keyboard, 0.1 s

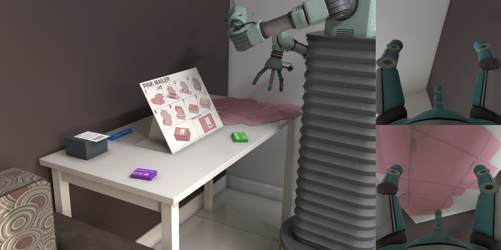R 410 478 2181, -23 97 -10, -89 -24 -39, 142, tips 0 -82 147, 71 41 147, -71 41 147. L 252 105 2307, 9 -17 98, -70 69 18, 142, tips 0 82 147, 71 -41 147, -71 -41 147. Base. Camera 1373, 0 30 95, 100 0 0

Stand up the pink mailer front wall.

L> a15 f22 s1 k4 q3 l5
